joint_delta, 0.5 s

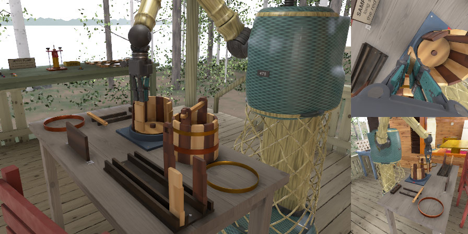R joints 143 20 16 110 -39 -42 107, 710 -224 988, 2 2 -100, -97 -26 -3, 11. Torso joints 623. Base. Camera 1326 687 1271, -63 -71 -32, -75 66 1

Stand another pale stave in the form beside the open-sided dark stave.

R520502445523519533575489 B500500500
